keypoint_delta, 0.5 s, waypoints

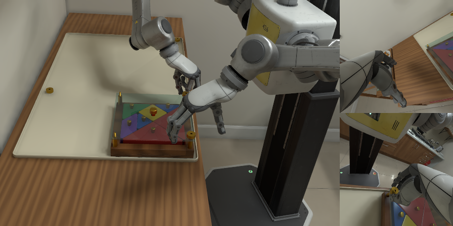R 99 717 1163, 1 100 1, 90 0 -43, 18, tips 16 32 134, 26 66 135, 6 68 135, -11 46 60. L 100 577 766, 0 100 0, 97 0 24, 104, tips 9 10 133, 25 -112 135, 6 -113 135, -11 -113 131. Base. Camera 810, 3 57 82, 100 -6 0

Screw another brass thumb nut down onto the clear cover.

R501500502523500501475500491t500504499i500499499m500498499r500500500 L500500500501500499501500499 B500500500
